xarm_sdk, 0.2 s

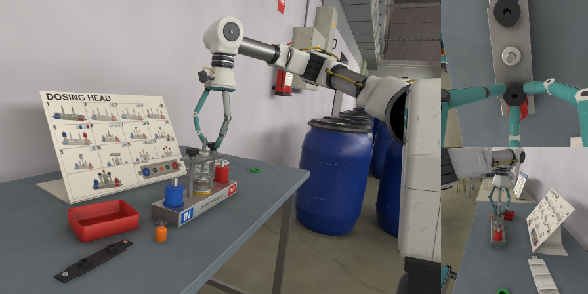R 526 -108 163, 0 5 -100, 84 -54 -3, 26, tips 0 -19 199, 18 9 199, -16 9 199. Base. Camera 113 584 308, 48 -85 -19, -86 -51 9
arm.set_servo_cartesian([526.0, -107.8, 162.5, -178.3, -2.2, 57.1])
arm.set_gripper_position(126)
arm.move_thumb(0.0, -19.3, 199.4)
arm.move_index(18.2, 9.4, 199.0)
arm.move_middle(-15.7, 9.2, 199.1)
base.move(0.0, 0.0, 0.0)

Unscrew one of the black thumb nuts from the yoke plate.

arm.set_servo_cartesian([527.2, -107.5, 162.2, -180.1, -2.9, 94.7])
arm.set_gripper_position(53)
arm.move_thumb(0.0, -1.9, 194.1)
arm.move_index(-1.7, -3.5, 191.2)
arm.move_middle(6.5, 0.1, 190.7)
base.move(0.0, -0.1, 0.0)
